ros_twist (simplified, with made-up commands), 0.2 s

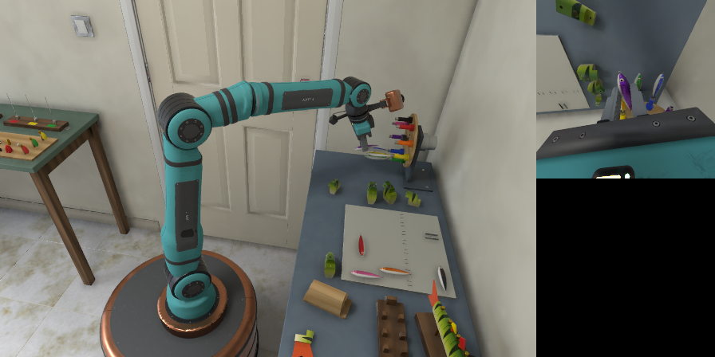R 604 424 168, 29 14 -95, -28 96 5, 18. Base. Camera 518 -733 875, -18 77 -61, 97 22 0

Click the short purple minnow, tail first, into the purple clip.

twist: {linear: {x: 0.024, y: 0.283, z: -0.055}, angular: {x: -0.17, y: 0.33, z: -0.55}}
gripper: {position: 0.000}
cmd_vel: {linear: {x: 0.000, y: 0.000}, angular: {z: 0.00}}
